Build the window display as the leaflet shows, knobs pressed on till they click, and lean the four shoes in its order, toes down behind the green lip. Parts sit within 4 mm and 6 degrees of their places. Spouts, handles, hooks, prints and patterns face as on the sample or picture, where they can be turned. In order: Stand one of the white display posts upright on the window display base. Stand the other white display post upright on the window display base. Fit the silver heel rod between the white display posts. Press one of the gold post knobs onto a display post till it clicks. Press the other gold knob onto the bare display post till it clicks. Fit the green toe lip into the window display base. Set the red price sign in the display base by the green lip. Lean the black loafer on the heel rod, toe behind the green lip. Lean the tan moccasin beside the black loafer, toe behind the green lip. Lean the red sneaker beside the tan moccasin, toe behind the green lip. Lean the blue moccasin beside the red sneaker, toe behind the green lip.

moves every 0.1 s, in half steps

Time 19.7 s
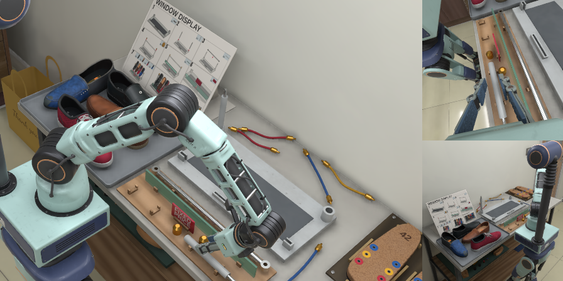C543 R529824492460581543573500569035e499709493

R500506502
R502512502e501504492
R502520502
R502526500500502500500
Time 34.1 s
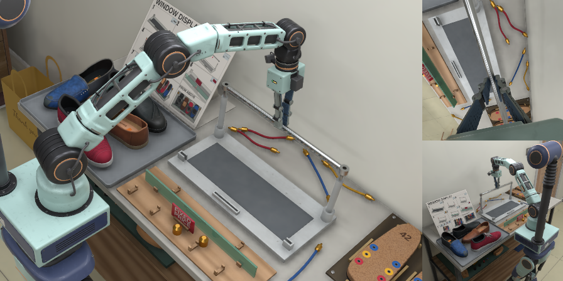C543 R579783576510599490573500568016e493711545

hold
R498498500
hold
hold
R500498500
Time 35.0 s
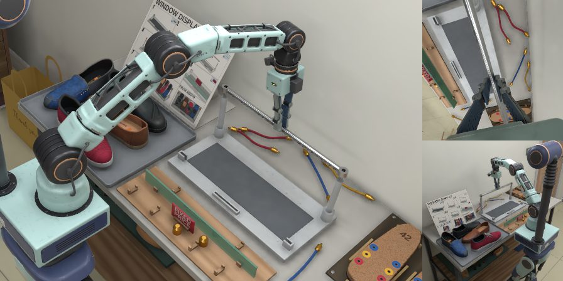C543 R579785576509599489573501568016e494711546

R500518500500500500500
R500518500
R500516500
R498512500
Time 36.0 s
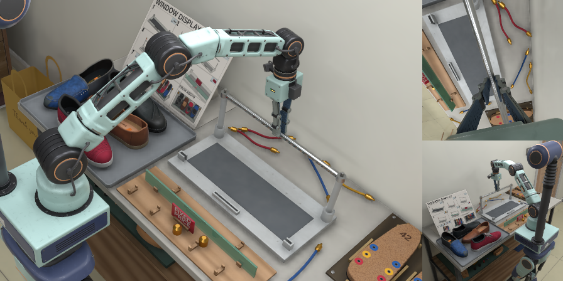C543 R579790576509599489573501568016e494712546

hold
hold
hold
hold
hold
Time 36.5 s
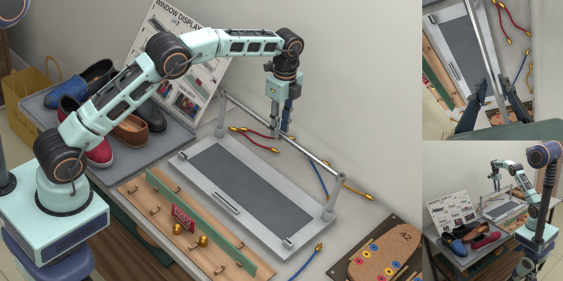C543 R580790576509599489573501568033e494712546

R498496500
R500486500
R496472497500498500500
R491462493500494500500
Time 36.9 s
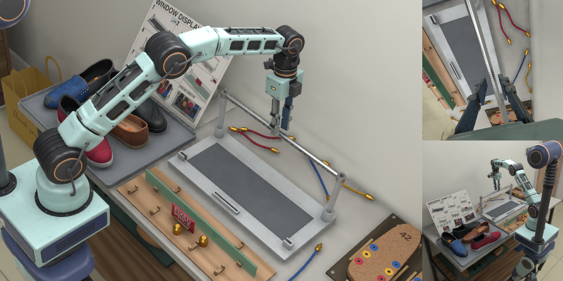C543 R579787576509599489573501569033e494711546

R479458481502486500500
R461462466502476502500
R441474448502462502508
R425492434501452504500
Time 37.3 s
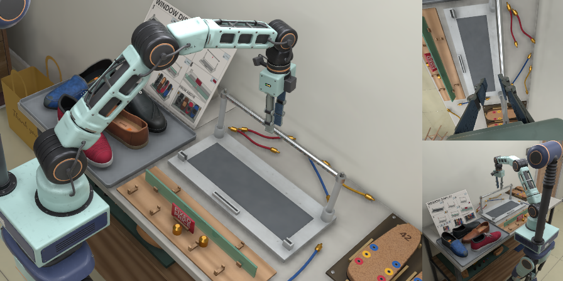C543 R571780569510599492558500581034e484699538

R413508424501446506500
R407520421501442506500
R409528423501442506500
R409538423501442508500
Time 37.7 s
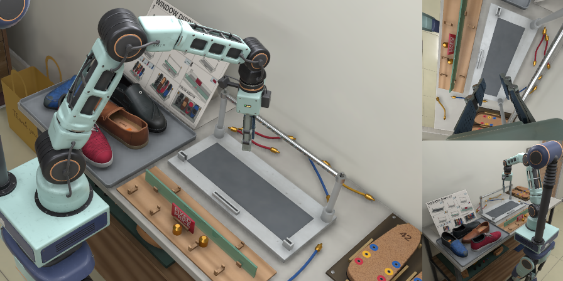C543 R554783554510599497524500597041e467685524

R411548423499444508500
R414554426499446508500
R416562428499446508500
R420566431497448506500
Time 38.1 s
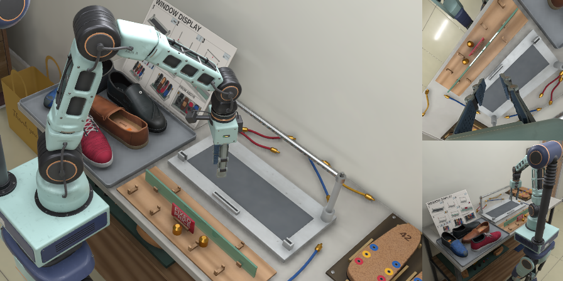C543 R532796536505600501477500597041e456680516

R423570433497450506500
R425574436497452506500
R430574441497456506500
R443568451497464504500
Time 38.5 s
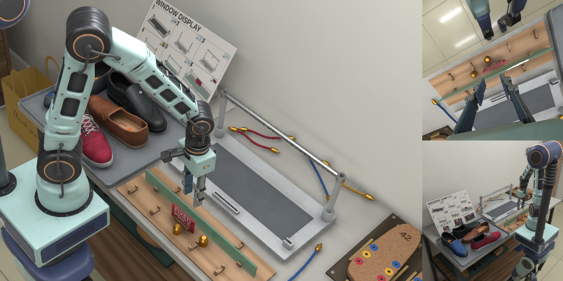C543 R515812522501600501444500583041e453680513

R457562463498472502500
R471550475498482502500
R484534485498490502500
R495520495
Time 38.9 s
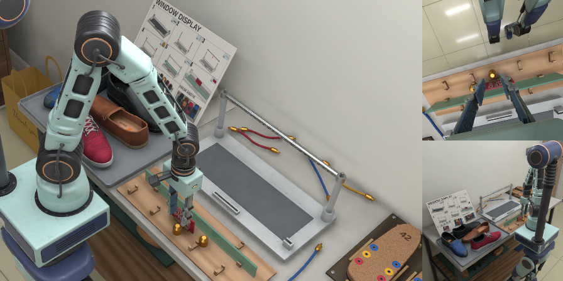C543 R508823516500600500432500573041e458681512

R500508500
R500504502
R500502500
hold
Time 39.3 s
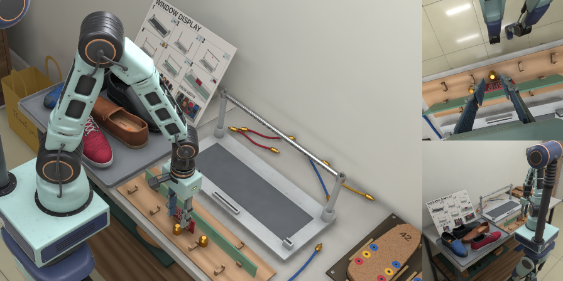C543 R508824516500600500432500573041e460681513

hold
hold
R502506500
R502512500
R500522500
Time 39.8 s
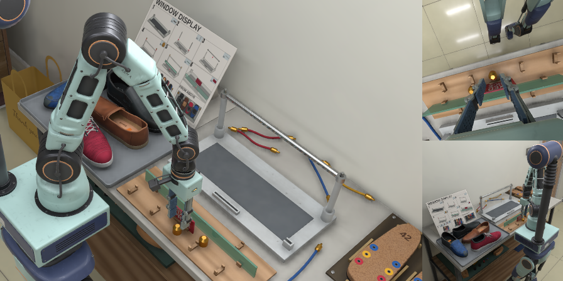C543 R509826516500600500432500573041e461682513

R500530500
R500536500
R500538500
R500530500500498500500
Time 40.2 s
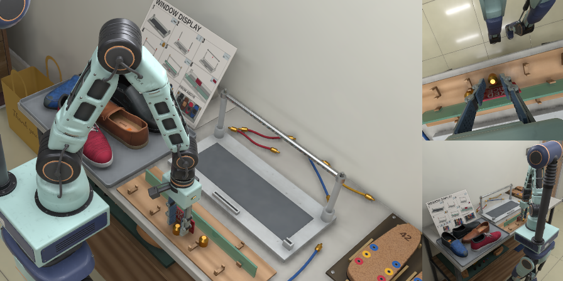C543 R509833516500600500432500573041e469685513

R500522500500498500460
R500514500
R500508500
hold
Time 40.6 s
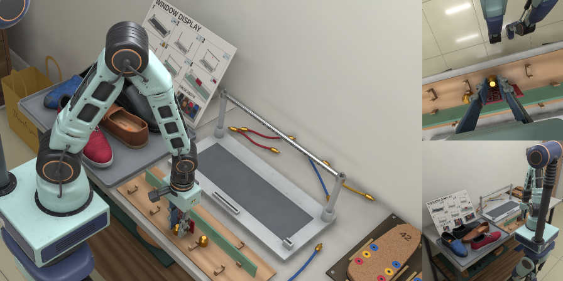C543 R509837516500600500431500573026e473687513

hold
hold
hold
R500492500
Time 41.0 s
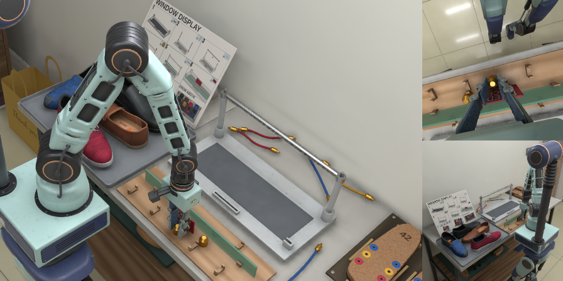C543 R509836516500600500431500573025e473687513

R500482500
R498466500
R500452502
R503438509
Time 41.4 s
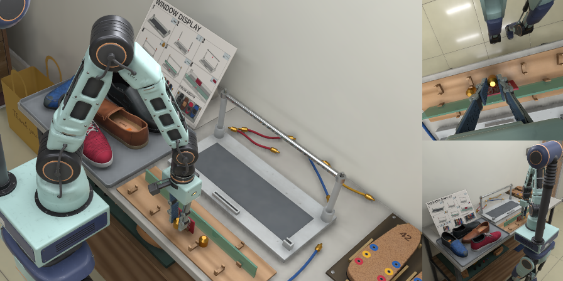C543 R509828516500600500431500573025e465683513

R507428521
R512424538
R516424553
R522420568
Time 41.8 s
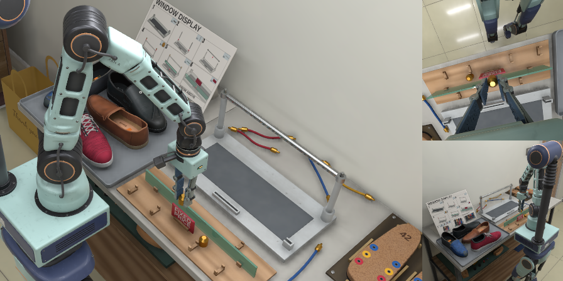C543 R512811525500600500431500573025e451679514

R524418579
R527420585
R527424587
R529428589
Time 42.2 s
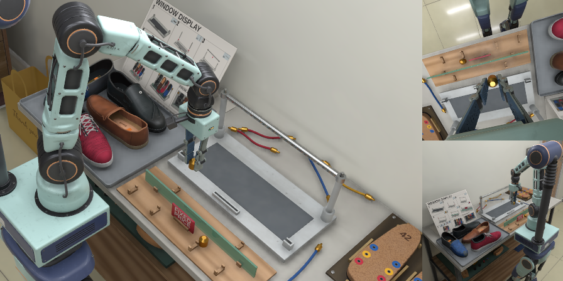C543 R517795541500600499431500573025e447678515

R528430593
R529436598502502500500
R531442600
R533452602
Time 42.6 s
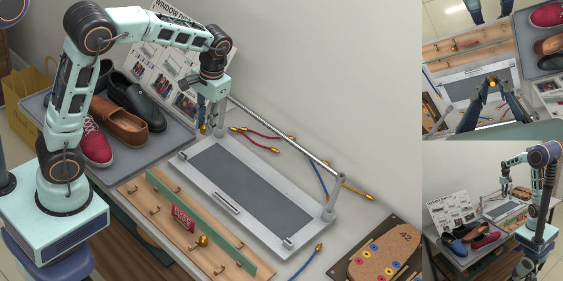C543 R524779565500600500432500573025e453680520

R532462606e558522533
R533470610e565528538
R536480609
R535490611
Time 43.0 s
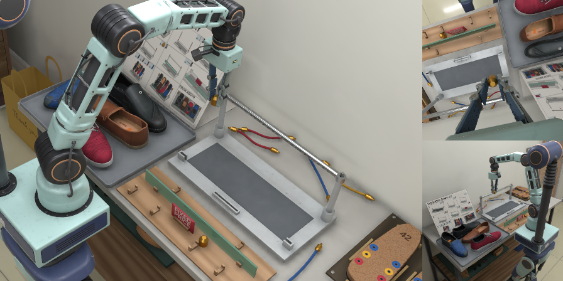C543 R532772589499600500432500573025e466686529

R535498615
R532508606
R528514595
R524518579
